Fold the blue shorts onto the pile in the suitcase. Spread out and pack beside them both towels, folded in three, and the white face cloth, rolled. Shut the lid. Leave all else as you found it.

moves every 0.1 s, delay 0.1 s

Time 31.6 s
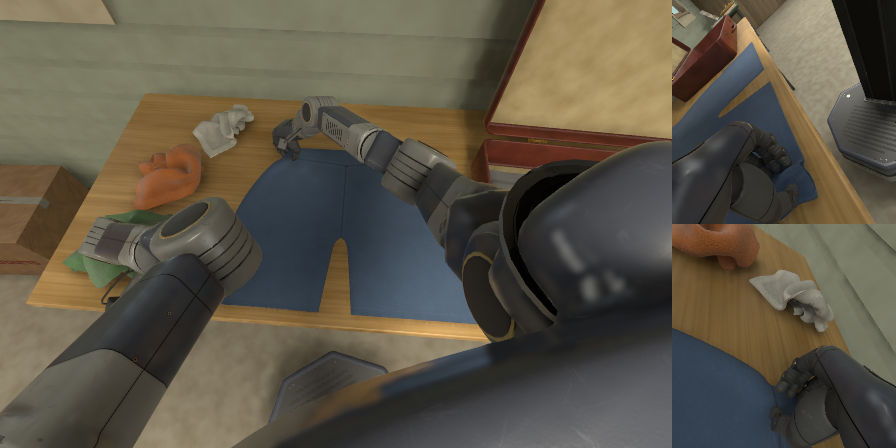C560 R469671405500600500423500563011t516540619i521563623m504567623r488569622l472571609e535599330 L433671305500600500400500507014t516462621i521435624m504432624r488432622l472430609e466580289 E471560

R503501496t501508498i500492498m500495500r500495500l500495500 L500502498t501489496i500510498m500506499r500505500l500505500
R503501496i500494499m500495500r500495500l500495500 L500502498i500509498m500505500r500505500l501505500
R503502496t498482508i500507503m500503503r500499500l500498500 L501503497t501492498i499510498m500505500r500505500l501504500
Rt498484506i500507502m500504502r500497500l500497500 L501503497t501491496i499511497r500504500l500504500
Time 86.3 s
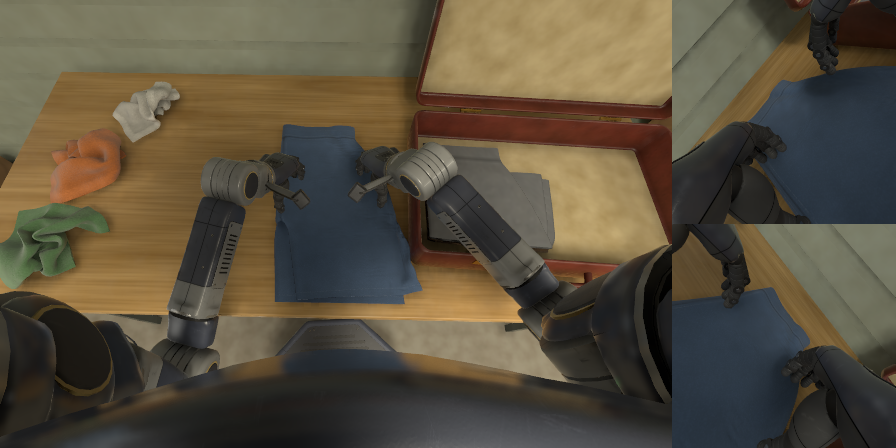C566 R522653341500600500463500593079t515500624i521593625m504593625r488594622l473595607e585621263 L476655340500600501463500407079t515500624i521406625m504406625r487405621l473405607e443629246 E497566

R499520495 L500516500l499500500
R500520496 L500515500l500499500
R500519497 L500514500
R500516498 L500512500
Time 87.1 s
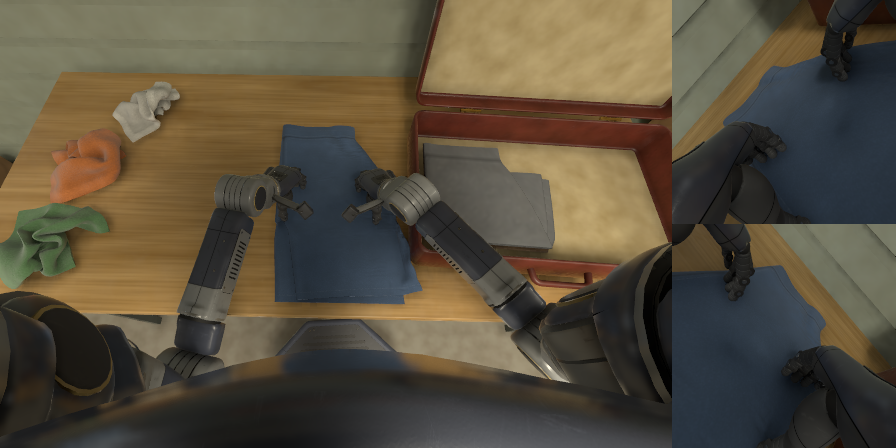C566 R521667339500600500467500594079t515499624i521594625m504594625r488595622l473593608e583623256 L476667341500600500464500407080t515501624i521406625m504406625r487405621l473405607e445629243 E497566

hold
R500500499 L500500499
R500502499 L500502499
L500504499
R500501499 L500504499
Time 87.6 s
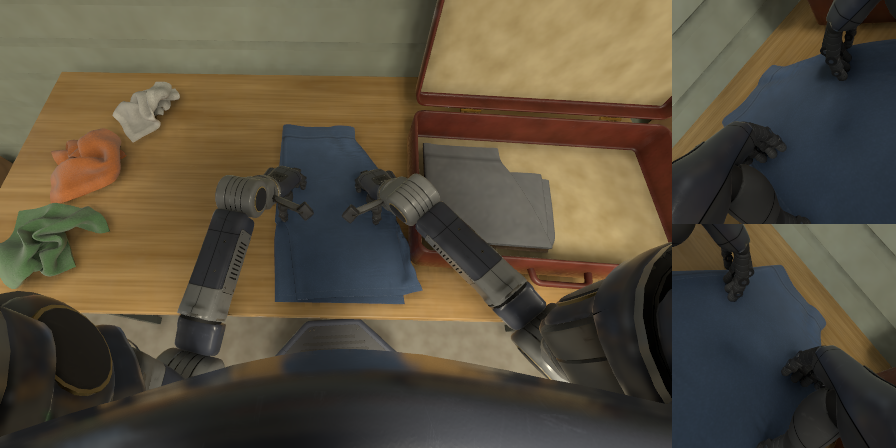C566 R521668339500600500467500594080t515499624i521594625m504594625r488595622l473593608e583623256 L476668341500600500464500407080t515501624i521406625m504406625r487405621l473405607e445629243 E497566

R500502499 L500504499
L500504499
R500502499 L500504499
L500504499m501500500
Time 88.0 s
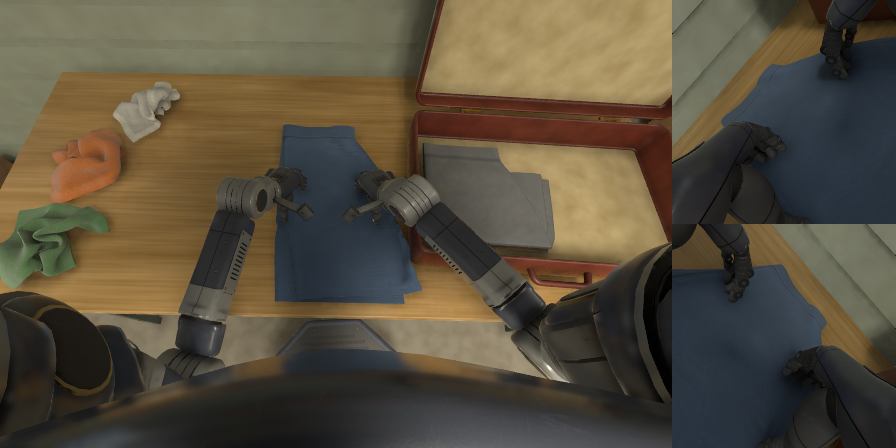C566 R521668339500600500467500594080t515499624i521594625m504594625r488595622l473593608e583623256 L476669341500600501464501407080t515501624i521406625m504406625r487405621l473405607e445629243 E497566

R500502500
R500503500
Rm501501501 Lt500499501m501499501
L500505499
Rt500504500i500498500m500498500r500493500l499497501 Lt500495500i500502500m500501500r500507500l500505502
Rt500513501i499493501m500496500 L500504498t500486501i500506501m500504500
Rt501522500i499489501m500493500 Lt501476500i499511501m500506500
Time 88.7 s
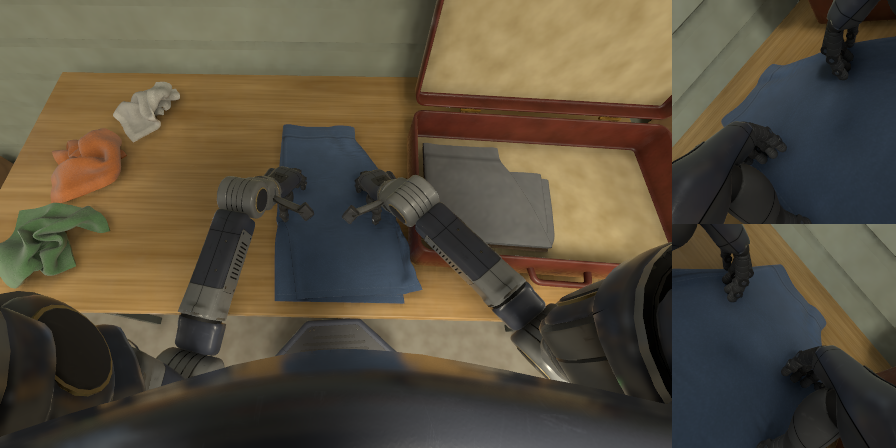C566 R521669340500600501467499594078t515500624i521593625m504593625r488591622l473590609e583623257 L476669342500600501464501407078t515500624i521407625m504406625r487409621l473407608e445629244 E497566

Rt501521500i500489500m500493500r500497500l499500500 L500504499t501473499i499513501m500508500l500502501
Rt501525497i500486499m500491499r500497500l500500499 Lt502473497i499515500m500509500r500502500l500502501
Rt501517498i500487499m500490500r500493500l500496499 Lt501482496i500514498m500510499r500507500l500508500
Rt501510498i500492499m500493500l500494500 Lt501492498i500510499l500506500
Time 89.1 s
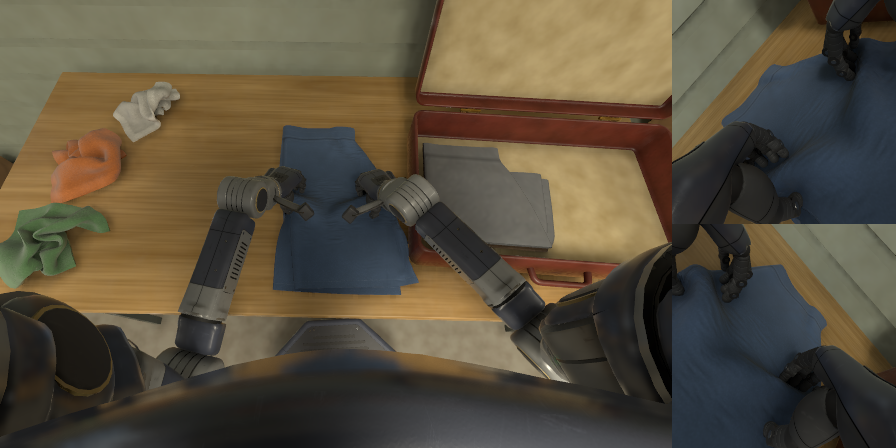C566 R521669340500600500467500594046t515522624i521581625m504585624r488586621l473585610e582623257 L477669342500600501464501407041t516473624i521417626m504415625r487413621l473411609e445629244 E497566

Rt500495501i500499500m500499501r500499500l500499499 Lt499508501i500502499m500501500r500502500l499501500
Rt499484501i500506500m500504500r500504500l499505499 Lt499520502i500495500m500496501r500497500l500498500
Rt499482501i500507500l500507499 Lt499522502i500494500m500495501r500496500l500496500
Rt499482500i499507500m500504500r500503500 Lt499520501i500494500m500495501
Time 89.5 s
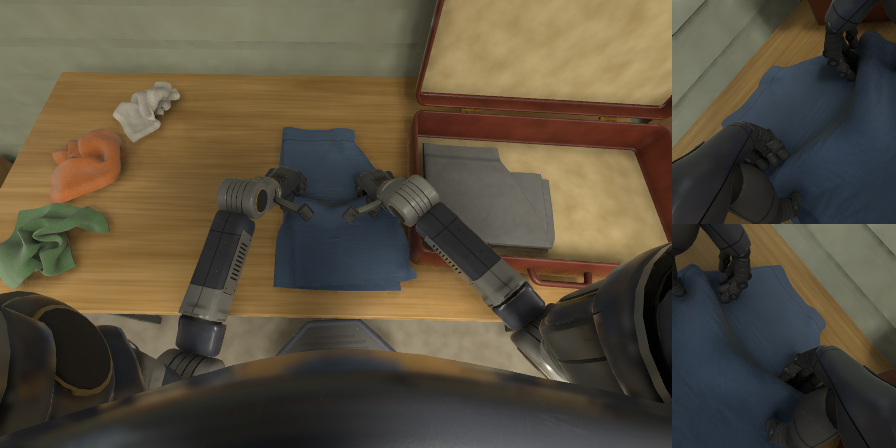C566 R521669340500600501467500594052t515516624i521582625m504584625r488585622l472586609e583623257 L477669342500600501463502407051t515483624i521418625m504417625r487415621l473414609e446629244 E497566

Rt500486500i499506500m499503501l500502500 Lt500515500i500495500
Rt500490500 Lt500512499i500496500
Ri500504500 Lm499498500
Rt500505500i500498500m500500501r500494500l500494500 Lt500495500i500502500m499500500r500506500l500507500
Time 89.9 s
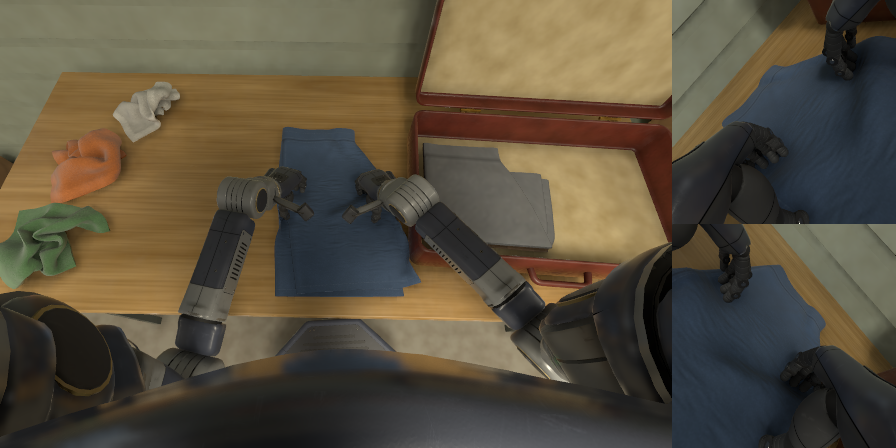C566 R521669340500600500467500594067t515504624i520586625m504586625r488586622l472588609e583623257 L476669342500600501464501407067t515497624i521414625m504414625r487414621l473412609e445629244 E497566

Rt501518500i500491500m500497500 Lt501481500i500508500m500504500
Rt502529497i500486499m500494499 Lt501470497i500514499m500507499
Rt502531495i500484499m500491499r500497500l500498500 Lt502469495i499516498m500509499r500502500
Rt502525494i500485498m500490499r500494500l500494500 Lt502476495i499516498m500510499r500506500l500505500
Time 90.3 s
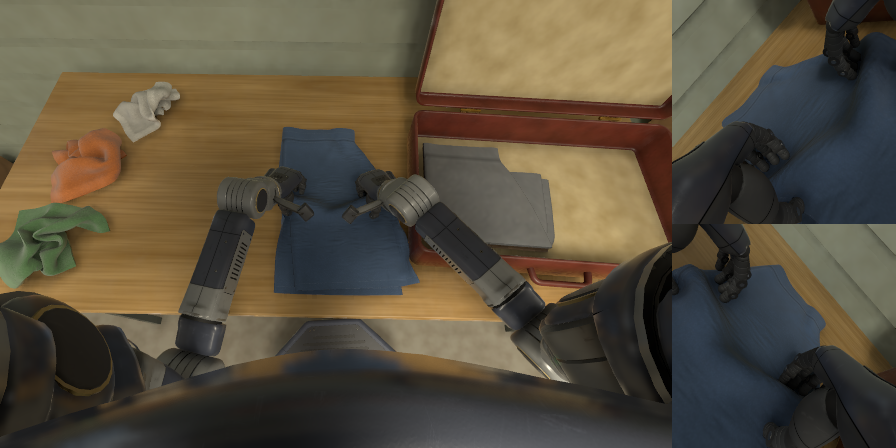C566 R521669339500600500467500594042t516523623i521578625m504582624r488580622l473582609e583623257 L477669342500600501464501407041t516476623i521421625m504419624r487420621l473419609e445629244 E497566

R501503499t500509498m500491500r500491500l500491500 Lt500492499i499511499m500508500r500508500l500508500
Rt500499501i500493499m500495500r500494500l500494500 Lt499501501i500507500l500506500
R502503498t499489503i500500501m500500501r500499500l500499500 L498504497t499510503i500500501m500500501r500501500l499500500
Rt499482504i500506501m500503501r500504500l500504500 Lt499517503i500495501m500497501r500496500l500496500
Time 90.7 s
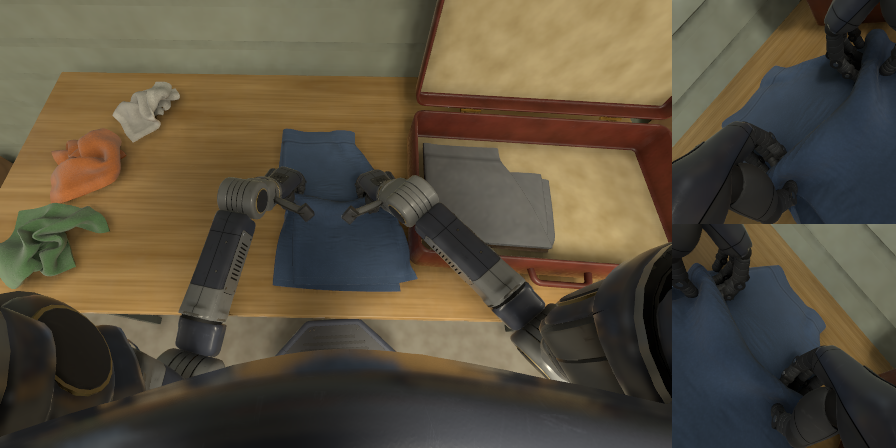C566 R521669339500600501467499594020t517537621i521570624m504573624r488572622l472574609e583623256 L477669341501600502463502407021t516464621i521430625m504427624r487427622l473426609e446629243 E497566

Rt499482503i500507501m500504501r500505500l500505500 Lt499518503i500493501m500496501r500495500l500495500
Rt499484502i500507501l500504500 Lt499516502i500493501
Rt499487501i500506501m499503501 Lt499513501i500493500
Rt499489501i500505501 Lt500511501i500494500m499498501
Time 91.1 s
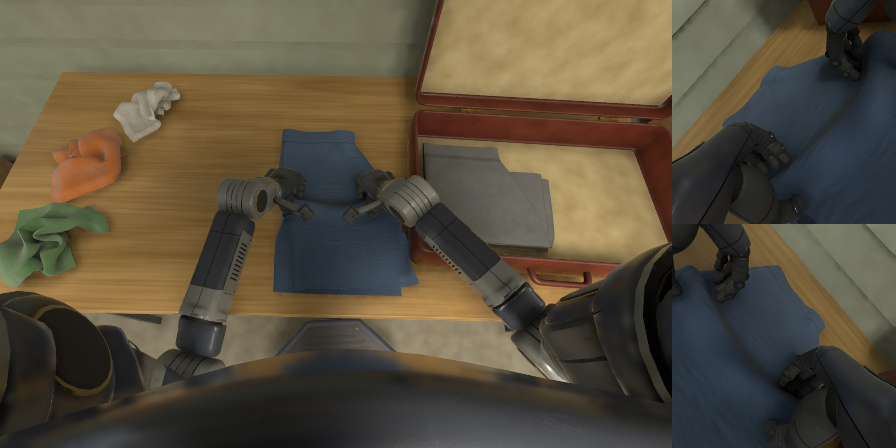C566 R521669340500600501467499594042t515519624i521575625m504577625r488577622l472579609e583623257 L477669342500600501463502407041t515480624i521425625m505423625r487423622l473421609e446629244 E497566

Ri500505500 Lm499499501
Rt500503500i500499500m500499500r500494500l500494500 L499505499t500498500i500500501r500506500l500506500
R501503500t501514498i500493499m500497499 Lt501485498i500507499m500503499
Rt501525495i500488498m500494499l500495500 L499504499t502475495i500512498m500506499
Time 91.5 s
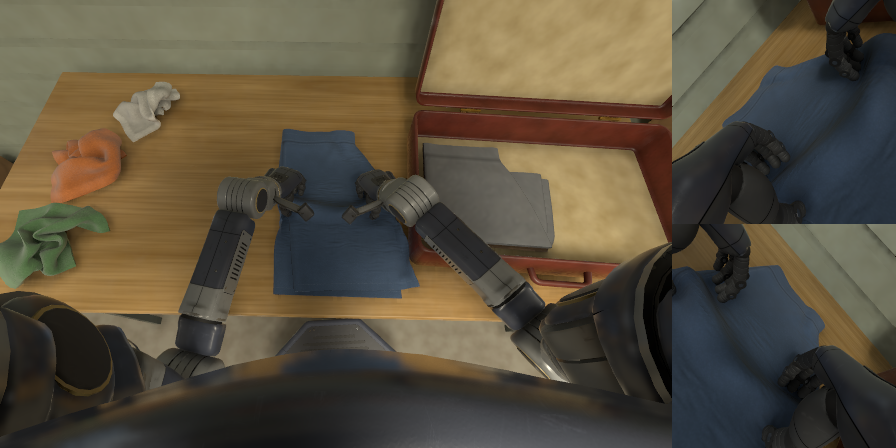C566 R521669340500600500467500594047t515515624i521576625m504578625r488574622l472576609e583623257 L477669342500600501463501407047t515484624i521423625m504422625r487426622l473424609e445629244 E497566

Rt502529493i499485497m500493499 Lt503471492i500515497m500508498
R501503499t502523493i499485497m500492499r500497500l500497500 Lt502477493i499514498m500508499r500503500l500503500
R502503498t501510497i499490498m500493499r500495500l500495500 L499504498t501489497m500507499r500504500l500505500
Rt499499501i500495499m500495500r500494500l500494500 Lt499500501i499507499m500505500r500505500l500505500
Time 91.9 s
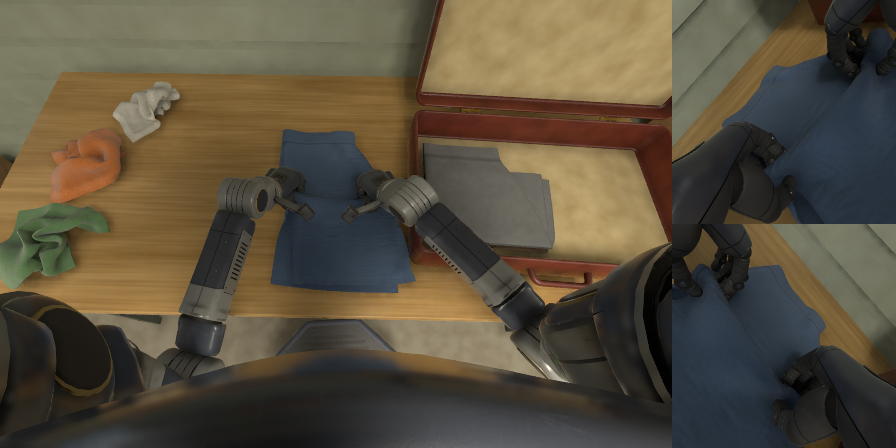C566 R521669339500600500467499594010t517543619i521565624m504570624r488570622l472572609e582623256 L477669341500600501463501407010t518457618i521434624m504430624r487430621l473428609e445629243 E497566

Rt499495503i500496500r500495500l500495500 Lt498505503i500505500m500503501r500505500l500505500
R502503499t499494502i500497500m500498500 Lt498505503i500504500
R502504499t499492503i500500501m500499501r500501500l500501500 L497505498t498508503i500501500m500500501r501500500l499500500
Rt499491503i500503501m499502501r500499500l500499500 Lt499509503i500499501m500498501r500501500l500501500
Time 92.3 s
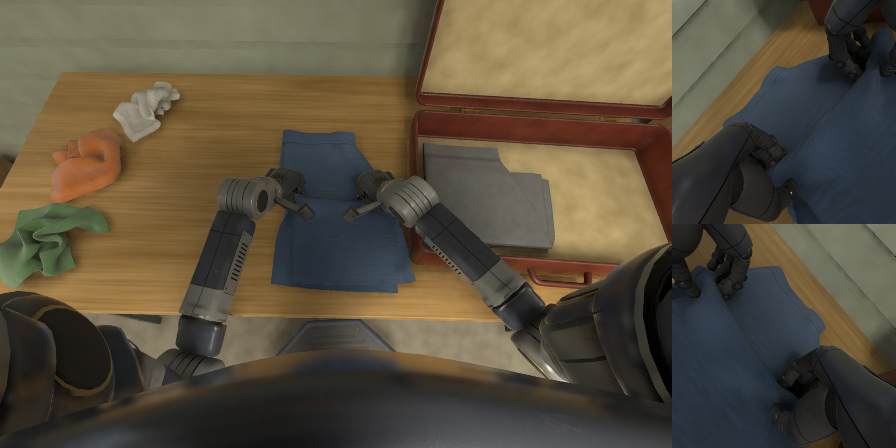C566 R521669339500600501467499594013t516538621i521564624m505568624r488565622l472566609e583623256 L477669341501600502463502407013t516462622i521435625m504433624r487435622l473433609e446629243 E497566

Rt499498501i500501500m499500500 Lt499502501i500501500m500500501r500503500l500502500
Rt500506499i500497500m500498500r500498500 L498505498t500496499i500504499m500502500
R502504500t500508498i500496499 Lt500496499l500502500
Rt501514495i500492498m500495499 Lt501490497i499507498m500503499
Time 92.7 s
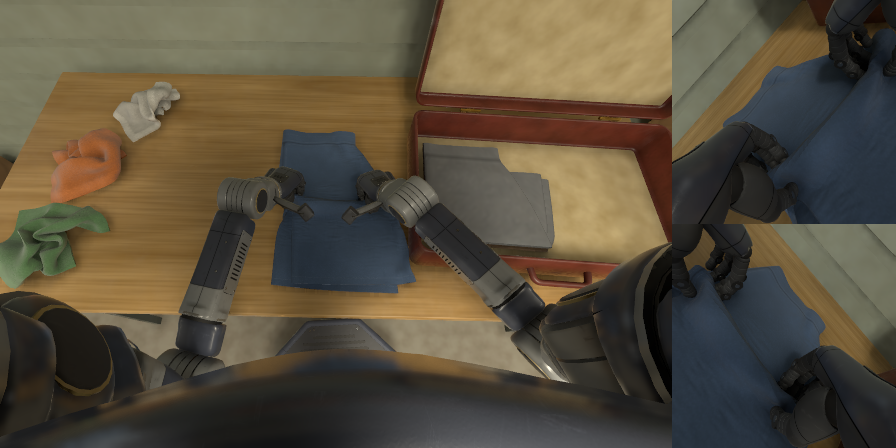C566 R521669340500600501467499594015t516537622i521564625m504569625r488564622l472566609e583623257 L477669342501600502463502407016t516464623i521434625m505433625r488437622l473435609e446629244 E497566

Rt502519492i500488496m500493498r500498500l500499500 L498504498t502483494i499511497m500505499
Rt502518492 Lt502480491i499514496m500506498
Ri499488496m500494498l500499500 Lt501483492m500507498r500501500l500501500
Rm500494498r500498500l500499500 Lt501485493i499514496
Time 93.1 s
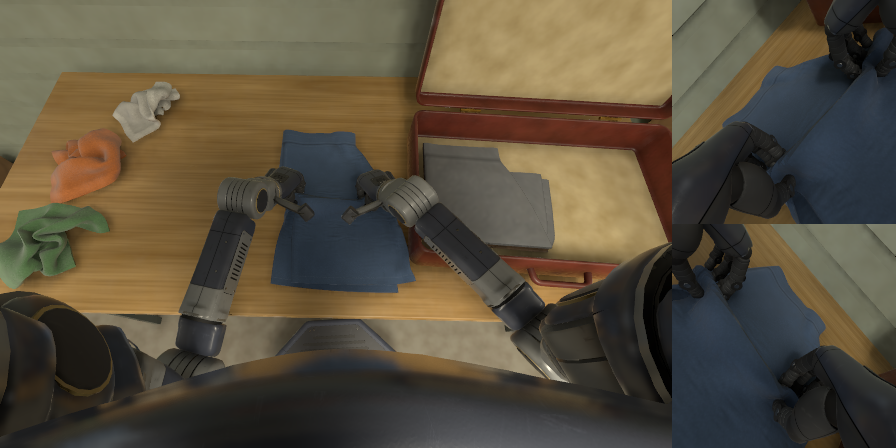C566 R521669339500600501467499594006t517544620i521562624m505566624r488563622l472565609e582623256 L477669341501600502463502407005t517456620i521436624m505436624r488438622l473436609e445629243 E497566

Rt501516493
Rm500494499l500499500 Lt501485493i500515496m500505499r500502500l500501500
Ri500487497 Lt501484493m500506499l500502500
Ri500487496m499493498r500498499l500499500 Lr500502500
R503504499t501517492i500486496l500498500 L498505498t501483492i499516495m500506498r500502500
Rr500497499 Lm500507498r500502500l500501500
Rm500493498
L498504498
Rr500498500 Lt501482492r500502499l500501500
Rm500493498 Li499516495
Lt501482491
L498505498t501481491i499517494m500507497r500502500l499501500
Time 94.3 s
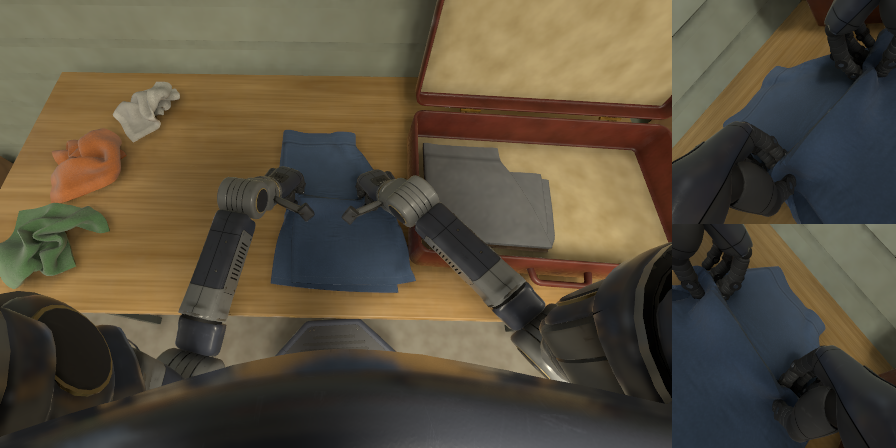C566 R521669340500600501466499594005t517543621i521562625m505565625r487561622l472562609e583623256 L477669342501600502463502407004t517456621i521437625m504437625r487441622l472441609e445629244 E497566

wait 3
R502499499 L498500498
R502493499 L498494498
R502488499i499485495m500493498 L498489499
R501485499t501518492r500498499l501499500 L498485499
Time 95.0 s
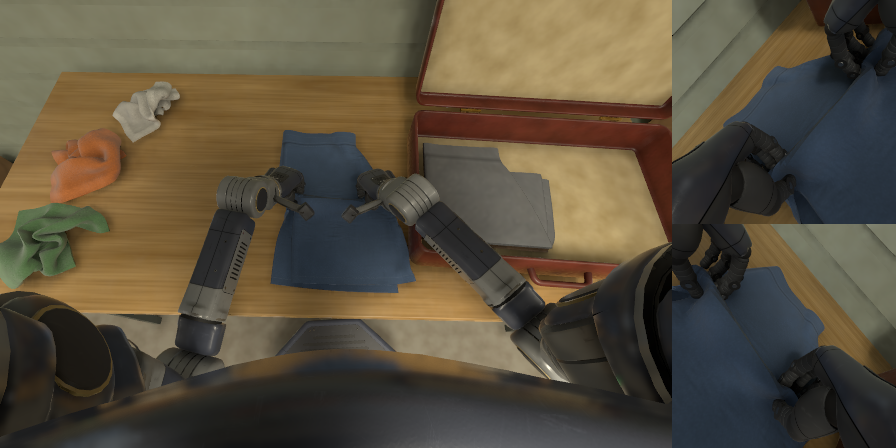C566 R521667339500600500467500594004t517544621i522562625m504563624r487561622l472562609e583623256 L477668341500600501463501407004t517456621i521437625m504438624r487442622l472441609e445629243 E497566

R501483499m500494498 L499483499
R501481499r500498500l500499500 L499481499
R500480499t501519491i499484495m500494498r500498500l500499500 L499480499
R500479499 L499478500
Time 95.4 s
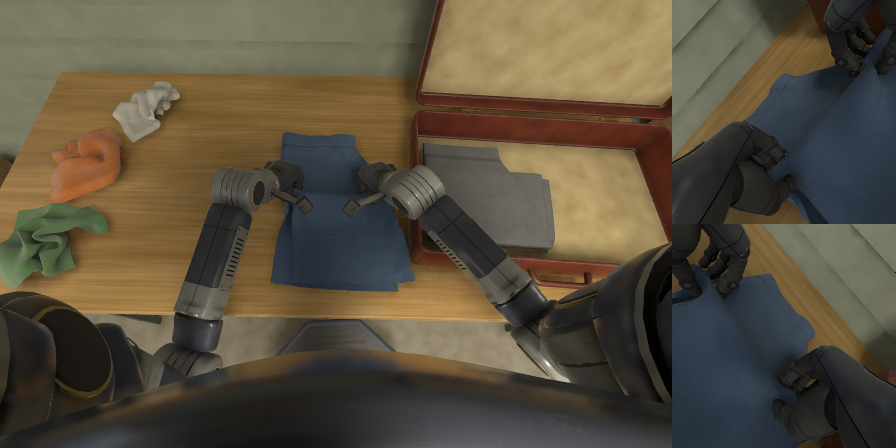C566 R521660339500600500467500594004t517544621i522563625m504563625r487560622l473561609e583623258 L477661341500600501463501407003t517456621i521437625m504438624r487442622l472441609e444629245 E497566

R500477499r500497499l500499500 L499476500
R500476500i498483494m500493497 L499476500
R500475499t501520490l500499500 L499475500
R500474499501500500500 L499473499
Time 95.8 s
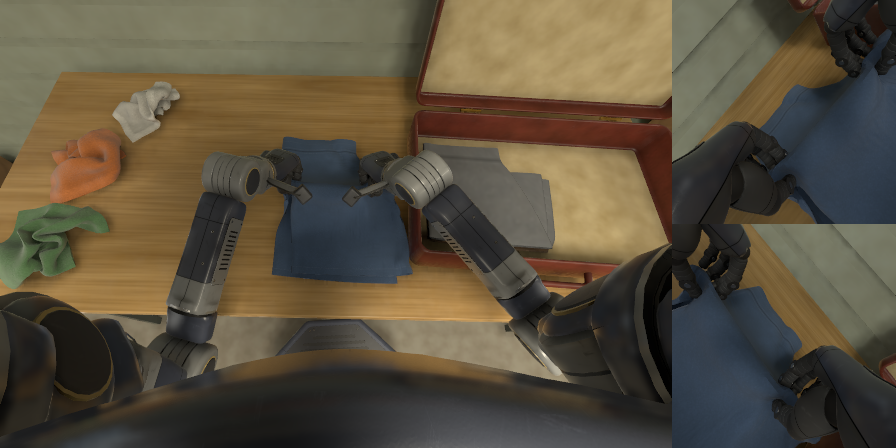C566 R521649339500600500467500594004t517544622i521562625m504562625r487559622l472559609e583622262 L477650341500600501463500407003t517456621i521437625m504438624r487442622l472441609e441629251 E497566

R500473499503500500500 L499472499502500500500
R500472499504500499500 L500471500504500500500
R500471500504500499500 L500471500505500500500
R500471500505500500500 L499470500505499500500
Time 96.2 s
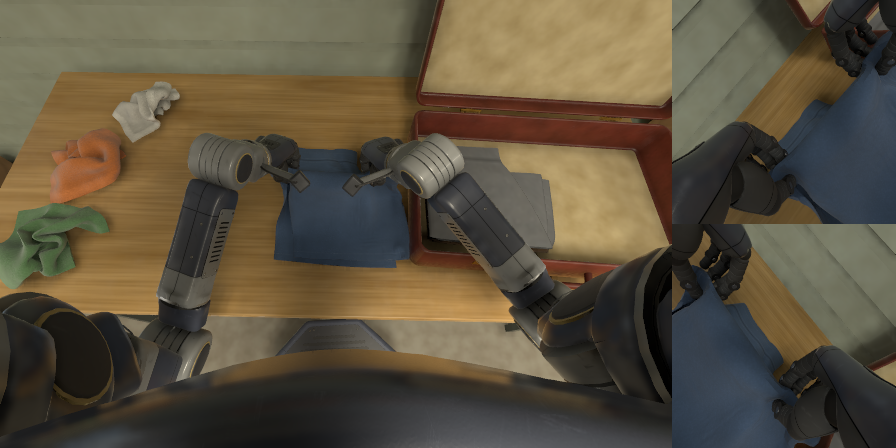C566 R521639339501600504467497594004t517544622i521562625m504562625r487559622l472559609e583621265 L477639341500600503463503407003t517456621i521437625m504438624r487442622l472441609e439628255 E497566

R500470500505500500500 L500470500505500500500
R500470500505500500500 L500469500505500500500
R499470500505500500500e505490520 L500470501505500500500e490494519
R499471501505500500500e505489522 L500471501505500500500e489493520
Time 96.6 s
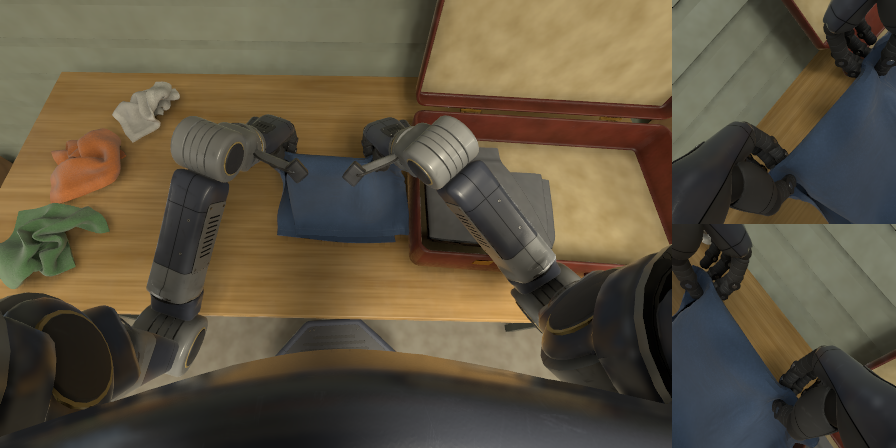C566 R521626340501599511467490594004t517544622i521562625m504562625r487558622l472559609e584619272 L477626342500599511464511407003t517456621i521437625m504438624r487442622l472441609e437627260 E497566

R499471502505500500500e503489521 L500471501505500500500
R499472501505500500500e502489520 L500471501505500500500
R500473501504500500500 L500473502504500500500
R500474503503500500500 L501474503503500500500
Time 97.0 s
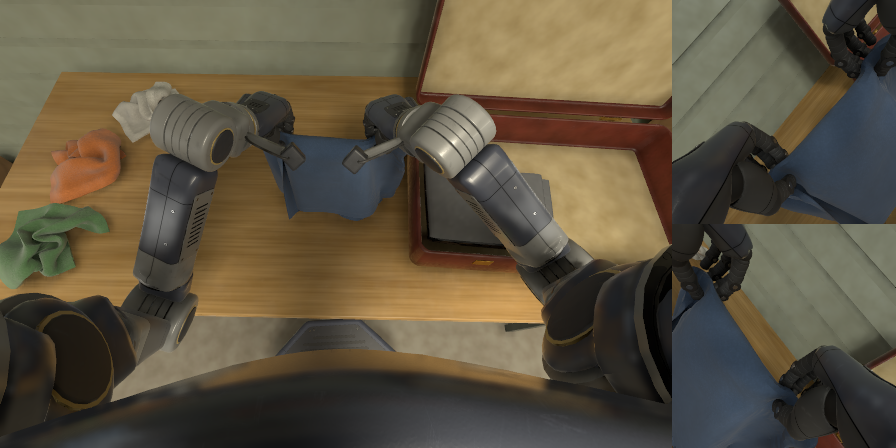C566 R521612341501598519467482593003t517544621i521562625m504562625r487558622l472559609e586613283 L477612343500598519464518409003t517456621i521437625m504438624r487442622l472441609e432623271 E497566

R501475506 L502475505
R502477508 L503476507
R503478509 L504478510
R504479510 L504479511m500507498
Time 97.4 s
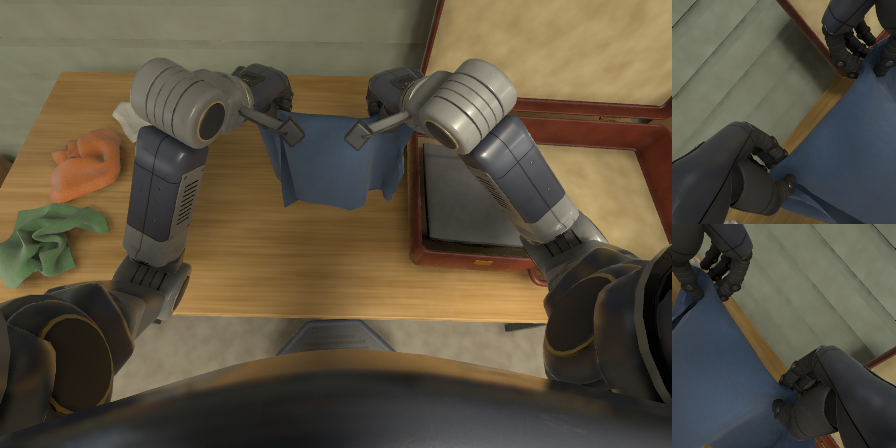C566 R521603344501598521467481592003t517544621i521562625m504562625r487558622l472559609e586608290 L478603346500598521464520409003t517456621i521437625m504438624r487442622l472441609e431618280 E497566

R504480511 L504480511
R504481511 L504482511
R504483511 L505483511i499518494r500501500l500501500
R505484511 L505484511
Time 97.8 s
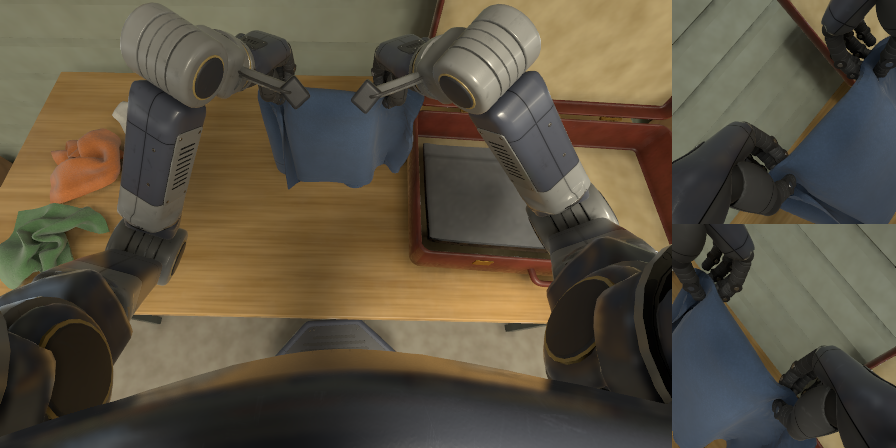C566 R523593350501598521467481592003t517544621i521562625m504562625r487558622l472559609e587600298 L480594352500598521464520409003t517456621i521437625m504438625r487442622l472441609e431609293 E497566

R505486510 L504486510
R504487509e503488508 L503488509t501480490m500507497r500501500
R503489508e503489507 L503489508
R503490507 L503490507
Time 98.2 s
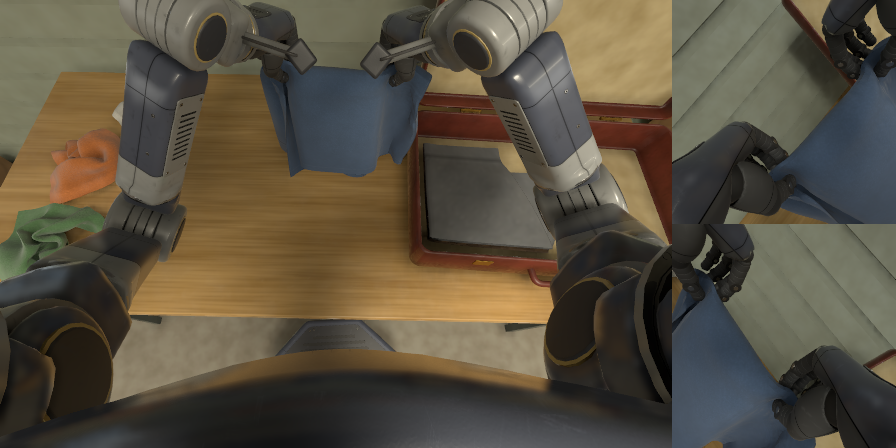C566 R525589354501598521467481592003t517544621i521562625m504562625r487558622l472559609e587596301 L481589356500598521464519409003t517456622i521437626m504439625r487443622l472442609e432605297 E497566

R501493503 L502494503r500501499
R500497500 L500497500
hold
hold
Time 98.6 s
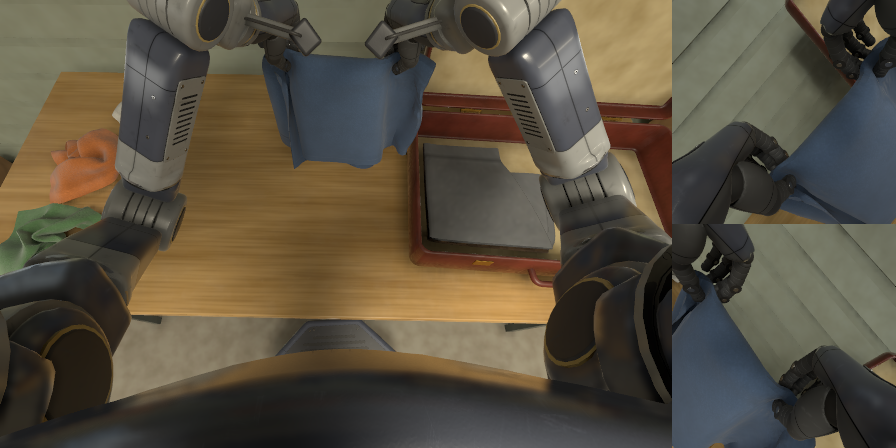C566 R526586356501598521467481592003t517544621i521562625m504562625r487558622l472559609e588594303 L482586359500598521464520409003t517456622i521437626m504439625r487443622l472442609e432603300 E497566

hold
hold
hold
L499500498
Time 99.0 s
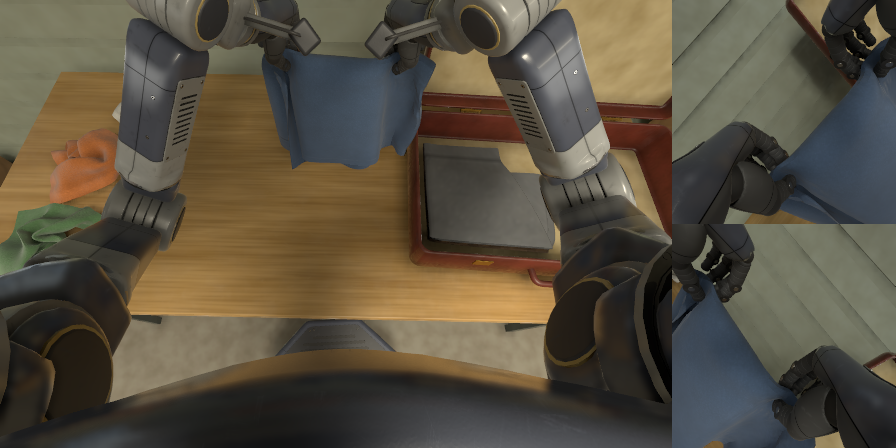C566 R526586356501598521467481592003t517544621i521562625m504562625r487558622l472559609e588594303 L482586359500598521464520409003t517456622i521437626m504439625r487443621l472442609e432603300 E497566

hold
hold
hold
hold
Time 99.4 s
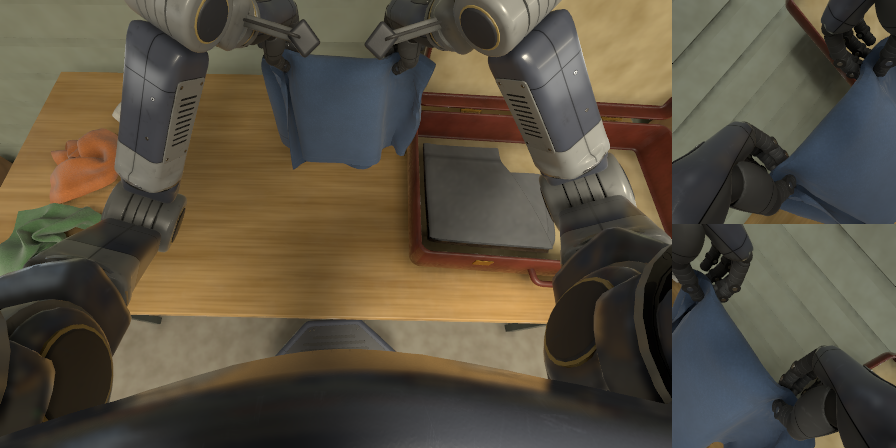C566 R526586356501598521467481592003t517544621i521562625m504562625r487558622l472559609e588594303 L482587359500598521464520409003t517456622i521437626m504439625r487443621l472442609e432603300 E497566

hold
hold
hold
hold
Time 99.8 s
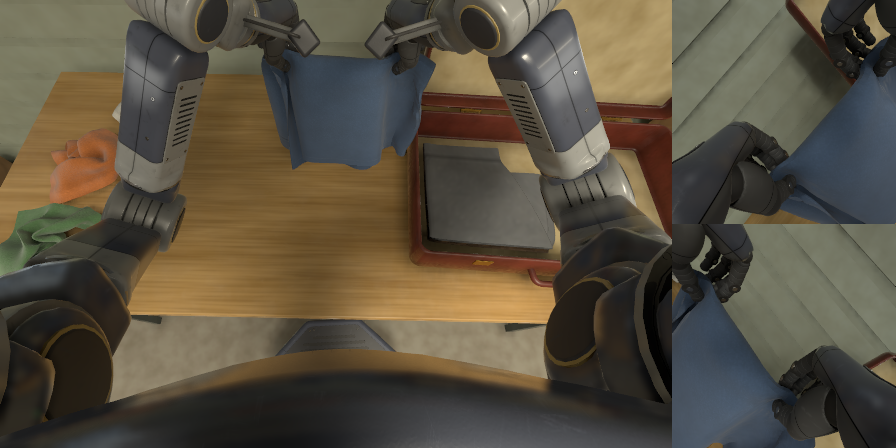C566 R526586356501598521467481592003t517544621i521562625m504562624r487558622l472559609e588594303 L482587359500598521464520409003t517456622i521437626m504439625r487443621l472442609e432603300 E497566

hold
hold
hold
hold
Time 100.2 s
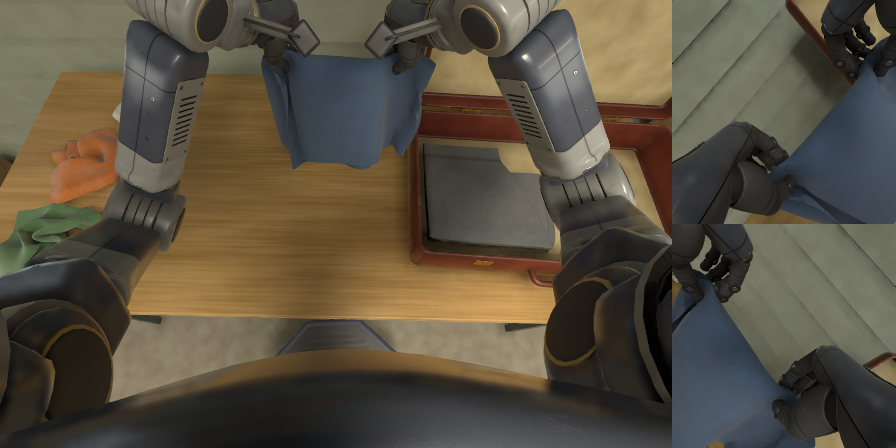C566 R526586356501598521467481592003t517544621i521562625m504562624r487558622l472559609e588594303 L482587359500598521464520409003t517456622i521437626m504439625r487443621l472442609e432603300 E497566

hold
hold
B500497500
B499490498
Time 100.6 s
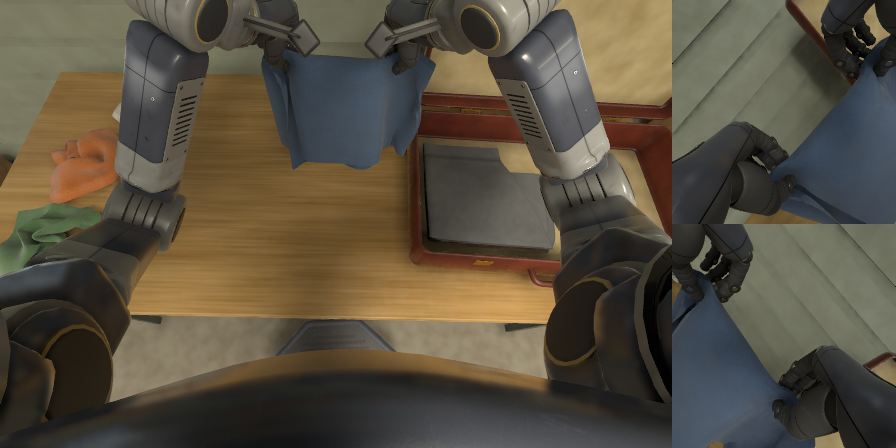C566 R526586356501598521467481592003t517544621i521562625m504562624r487558622l472559609e588594303 L482587359500598521464520409003t517456622i521437626m504439625r487443621l472442609e432603300 E497566

B499481496
B498471494
B498462493
B497454492
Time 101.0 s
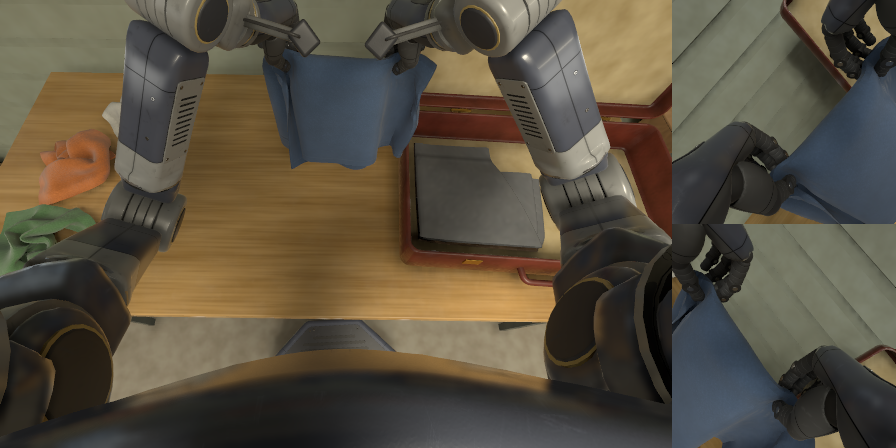C566 R526586356502598521467481592003t517544621i521562625m504562624r487558622l472559609e590594303 L483587359501598521464520409003t517456622i521437626m504439625r487443621l472442609e434603300 E497566

B497448490
B496443489
B496439489
B496437488
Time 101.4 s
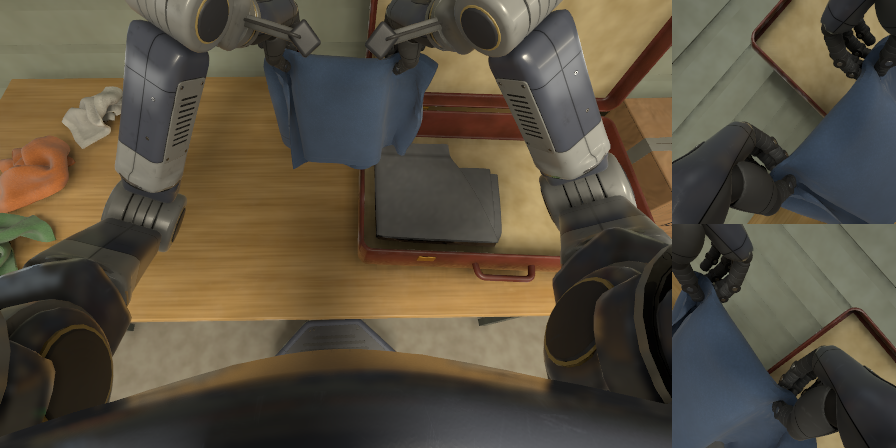C566 R526586356501598521467481592003t517544622i521562625m504562624r487558622l472559609e592594302 L482587358500598521464520409003t517456622i521437626m504439625r487443621l472442609e436603300 E497566

B496437488
B496438488
B496440489
B496443489
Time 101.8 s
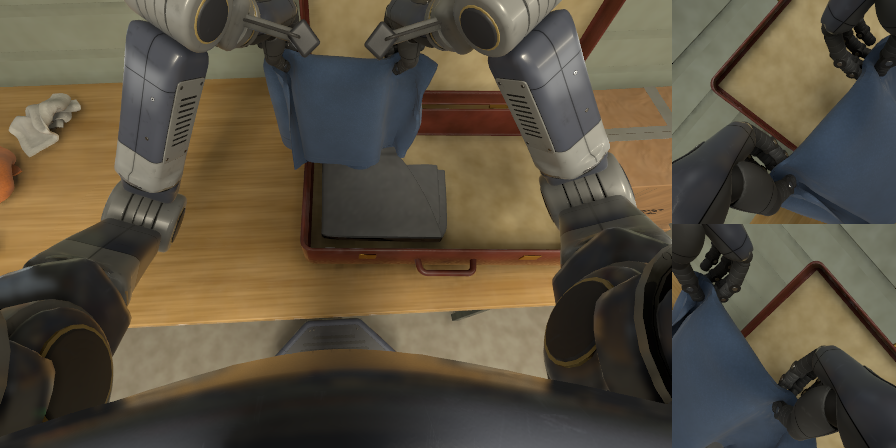C566 R526586356501598521467481592003t516544622i521562625m504562624r487558622l472559609e587594303 L482587359500598521464520409003t517456622i521437626m504439625r487443621l472442609e432603300 E497566

B496449490
B497456492
B498463493
B499472495
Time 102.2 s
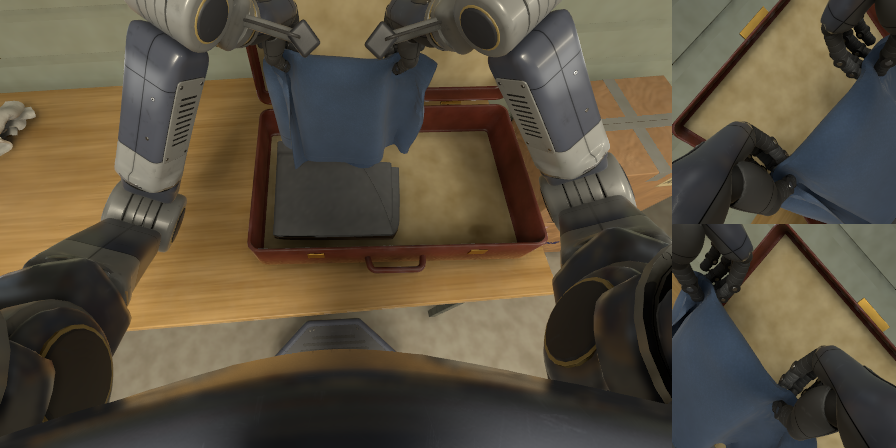C566 R525586356501598521467481592003t516544622i521562625m504562624r487558622l472559609e586594303 L482587359499598521464520409003t517456622i521437626m504439625r487443621l472442609e431603300 E497566

B499482497
B499491498
hold
hold
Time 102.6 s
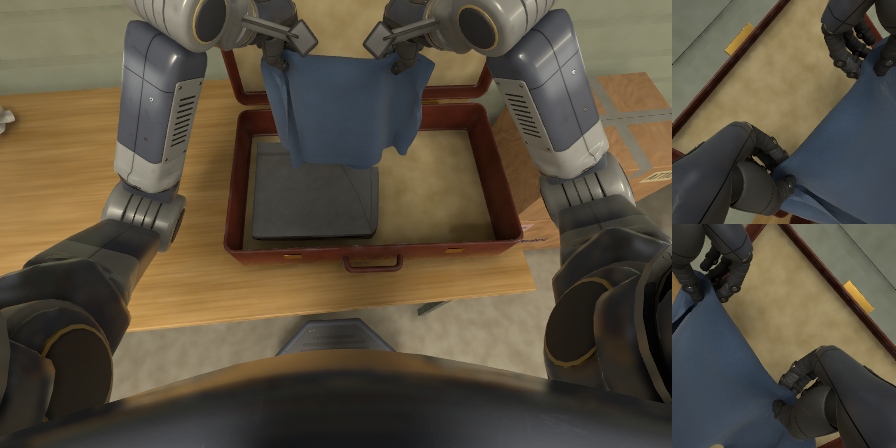C566 R525586356501598521467481592003t516544622i521562625m504562624r487558622l472559609e586594303 L481587359500598521464520409003t517456622i521437626m504439625r487443621l472442609e431603299 E497566

hold
hold
hold
hold
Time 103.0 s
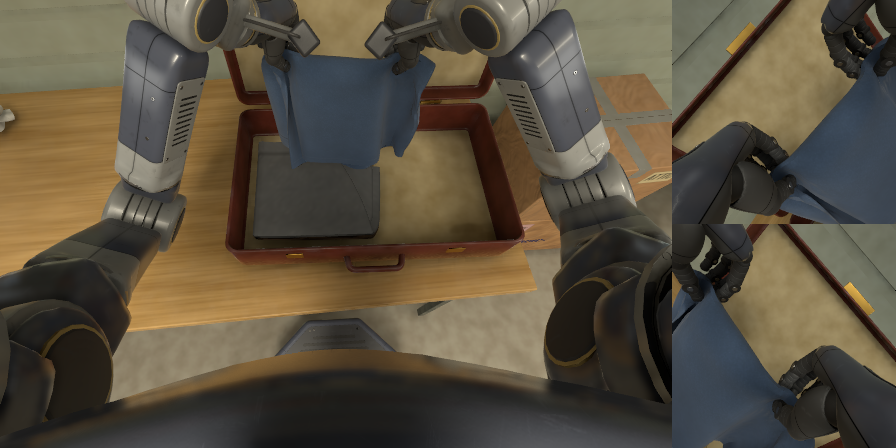C566 R526586357501598521467481592003t516544622i521562625m504562624r487558622l472559609e588594303 L482587359500598521464520409003t517456622i521437626m504439625r487443621l472442609e433603300 E497566

hold
hold
hold
hold
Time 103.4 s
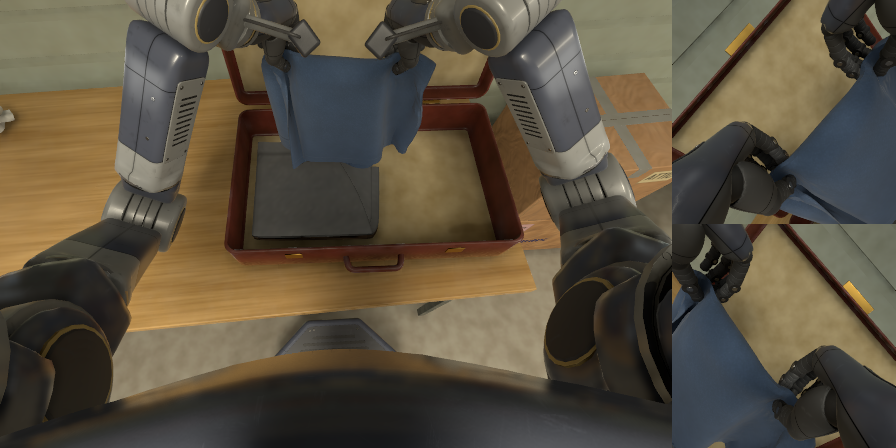C566 R526586356501598521467481592003t516544622i521562625m504562624r487558622l472559609e588594303 L482587359500598521464520409003t517456622i521437626m504439625r487443621l472442609e432603300 E497566

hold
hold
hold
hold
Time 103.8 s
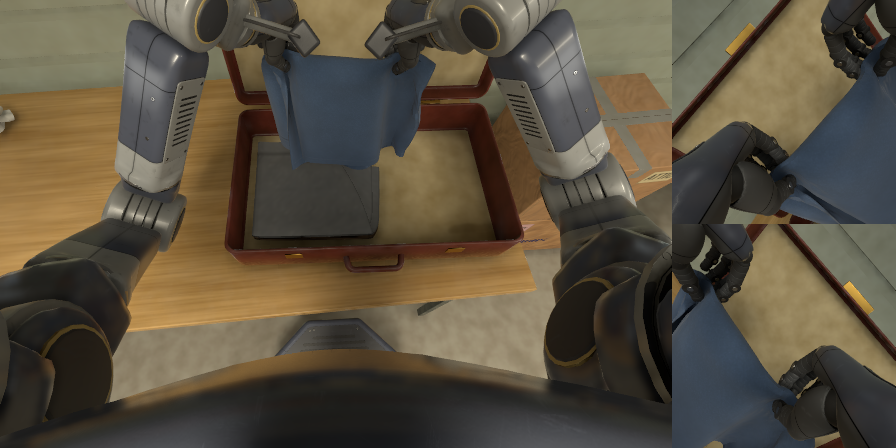C566 R526586356501598521467481592003t516544622i521562625m504562624r487558622l472559609e588594303 L482587359500598521464520409003t517456622i521437626m504439625r487443621l472442609e432603300 E497566

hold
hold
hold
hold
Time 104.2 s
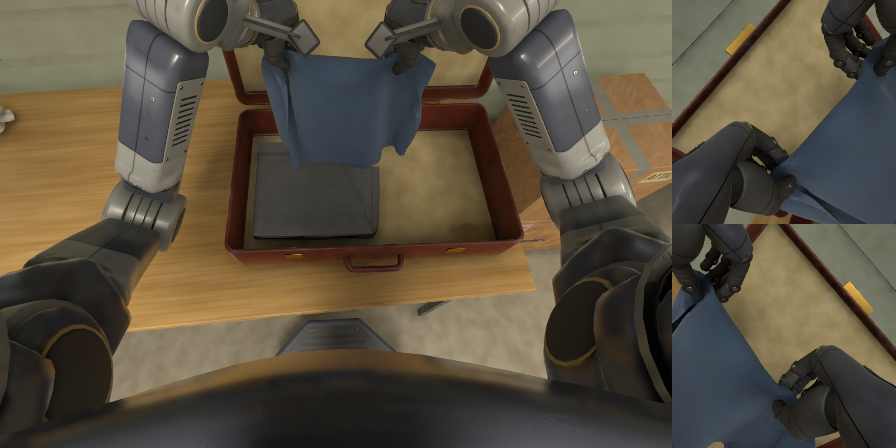C566 R526586356501598521467481592003t516544622i521562625m504562624r487558622l472559609e588594303 L482587359500598521464520409003t517456622i521437626m504439625r487443621l472442609e432603300 E497566

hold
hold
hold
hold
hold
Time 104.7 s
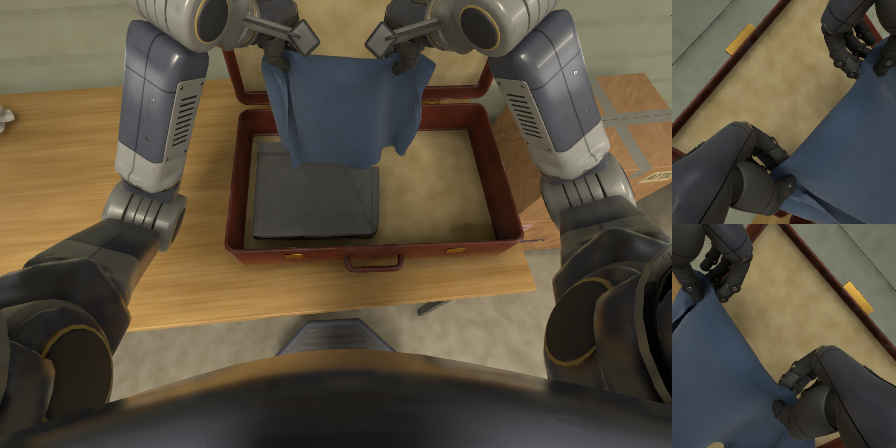C566 R526586356501598521467481592003t516544622i521562625m504562624r487558622l472559609e588594303 L482587359500598521464520409003t517456622i521437626m504439625r487443621l472442609e432603300 E497566

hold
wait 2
R497499505 L497499504
R493499511 L493499509
R491499514501499500500 L491499512501499500500
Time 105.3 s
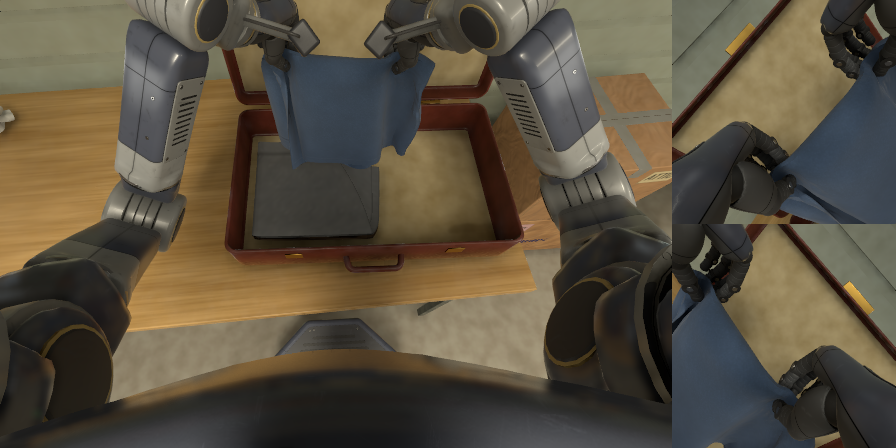C566 R525586358501598521467481592003t516544622i521562625m504562624r487558622l472559609e587594303 L482587360500598521464520409003t517456622i521437626m504439625r487443621l472442609e432603300 E497566

R491499515 L490499512
R491500515 L490499513
R491500515 L490499513501499500500
R491500516501499500500 L490499513
